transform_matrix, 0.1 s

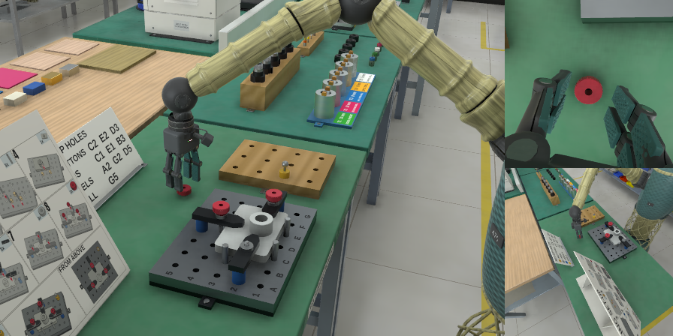R 889 -326 50, -1 0 -100, 62 79 0, 54. Base. Camera 780 1008 815, -5 -88 -48, -100 4 3
matrix: -0.785 0.619 -0.007 0.889 0.619 0.785 0.000 -0.326 0.006 -0.004 -1.000 0.050; gripper: 0.054
base: 0.000 0.000 0.000

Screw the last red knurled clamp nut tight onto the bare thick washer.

matrix: -0.784 0.621 -0.007 0.888 0.621 0.784 0.002 -0.326 0.007 -0.003 -1.000 0.036
